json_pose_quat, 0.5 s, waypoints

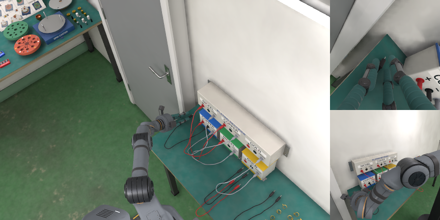R 599 -539 838, 3 -88 -47, 2 -47 88, 25. Base. Camera -430 100 2564, 53 -27 -80, -60 -79 -14
{"arm": {"position": [0.599, -0.539, 0.838], "rotation": [0.513, 0.858, 0.014, 0.009], "gripper": 0.025}, "base": [0.000, 0.000, 0.000]}

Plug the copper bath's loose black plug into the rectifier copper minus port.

{"arm": {"position": [0.596, -0.552, 0.820], "rotation": [0.513, 0.858, 0.018, 0.011], "gripper": 0.021}}
